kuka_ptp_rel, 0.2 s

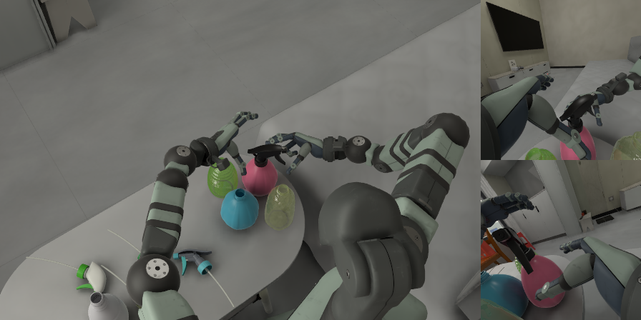R joints 113 82 1 94 -54 -24 -15, 431 -380 517, 32 91 -25, 94 -33 1, 81, tips 13 -11 103, 20 86 105, 5 89 105, -9 34 56. L joints 89 -17 70 44 2 -38 -40, 462 -307 618, -54 -53 -65, -49 83 -27, 81, tips 13 31 89, 18 -110 90, 3 -111 91, -10 -111 88. Torso joints 347. Camera 42 234 1624, 35 -41 -84, -76 -65 1

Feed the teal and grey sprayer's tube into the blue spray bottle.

R: PTP_REL {A1 1.63, A2 -0.72, A3 -0.22, A4 -1.10, A5 0.57, A6 -0.57, A7 1.20}
R: GRIP(79.6)
R: SET_thumb({thumb_x 0.0, thumb_y 6.3, thumb_z 0.5})
R: SET_index({index_x -0.3, index_y -4.1, index_z 1.3})
R: SET_middle({middle_x -0.1, middle_y -1.9, middle_z -0.1})
L: PTP_REL {A1 1.37, A2 2.14, A3 0.51, A4 4.91, A5 0.15, A6 2.43, A7 0.49}
L: SET_thumb({thumb_x 0.1, thumb_y -1.2, thumb_z 1.1})
L: SET_index({index_x 0.1, index_y 2.2, index_z 1.1})
L: SET_middle({middle_x 0.1, middle_y 1.0, middle_z 1.1})
L: SET_ring({ring_x -0.1, ring_y 2.2, ring_z 1.1})
